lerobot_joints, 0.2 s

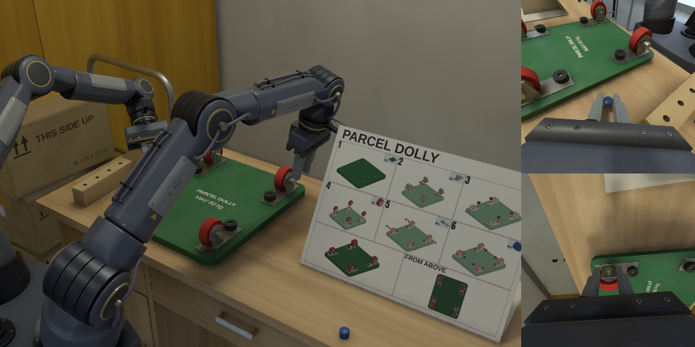R joints -7 54 -31 41 17 88 -102, 639 -248 844, 0 22 -98, -100 0 0, 28. L joints 8 58 7 57 18 95 53, 530 112 785, -45 -67 -59, -82 58 -3, 17. Torso joints 337. Base. Camera -411 -912 1550, 70 52 -50, 59 -81 -2
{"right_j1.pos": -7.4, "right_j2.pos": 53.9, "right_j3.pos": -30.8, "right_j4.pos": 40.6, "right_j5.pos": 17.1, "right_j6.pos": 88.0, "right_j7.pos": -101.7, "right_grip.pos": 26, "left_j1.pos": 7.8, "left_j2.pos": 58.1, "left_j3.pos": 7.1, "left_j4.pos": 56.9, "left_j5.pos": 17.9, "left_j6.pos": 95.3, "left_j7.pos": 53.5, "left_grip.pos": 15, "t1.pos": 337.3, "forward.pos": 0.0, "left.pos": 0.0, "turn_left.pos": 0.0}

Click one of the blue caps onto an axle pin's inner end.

{"right_j1.pos": -6.7, "right_j2.pos": 54.5, "right_j3.pos": -32.3, "right_j4.pos": 40.0, "right_j5.pos": 18.3, "right_j6.pos": 88.3, "right_j7.pos": -103.2, "right_grip.pos": 0, "left_j1.pos": 6.5, "left_j2.pos": 57.0, "left_j3.pos": 9.7, "left_j4.pos": 55.8, "left_j5.pos": 17.1, "left_j6.pos": 93.4, "left_j7.pos": 46.4, "left_grip.pos": 0, "t1.pos": 336.9, "forward.pos": 0.0, "left.pos": 0.0, "turn_left.pos": 0.0}
